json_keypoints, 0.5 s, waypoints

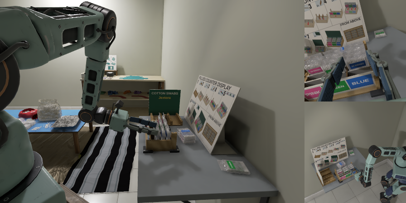R 542 92 94, 65 -71 -27, -75 -67 -3, 60. Base. Camera 43 -283 400, 76 58 -28, 61 -79 3
{"arm": {"points": [463.7, 178.1, 126.1, 571.1, 119.0, 95.3, 511.9, 66.0, 93.1]}, "base": [0.0, 0.0, 0.000]}

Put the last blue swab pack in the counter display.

{"arm": {"points": [461.4, 192.3, 173.1, 565.7, 127.7, 142.6, 504.0, 94.9, 104.7]}, "base": [0.1, 0.2, 0.000]}
